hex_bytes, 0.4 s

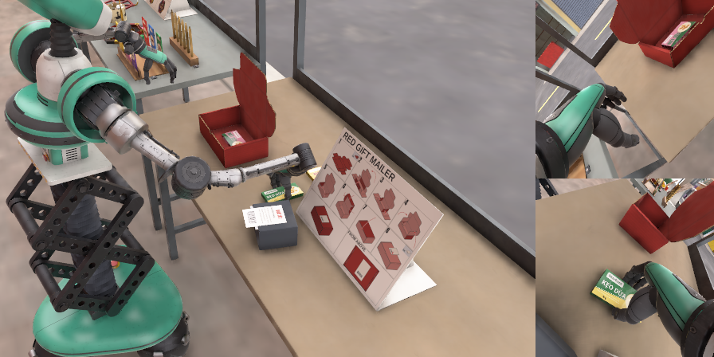R 41 1094 1354, 1 100 0, -47 1 88, 54, tips 16 13 124, 21 82 125, 4 81 125, -12 81 122, -28 78 109. L -406 972 1872, 1 100 1, -98 1 -18, 73, tips 15 -3 124, 21 -91 126, 4 -91 125, -13 -91 121, -28 -92 108. Base. Camera 1111, 0 61 79, 100 0 0

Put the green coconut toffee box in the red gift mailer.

7FF80F49D8008068629818008008008008008008008008008008008008008008008008008008008008003CF800800800800800800800800800800800800800800800800800800
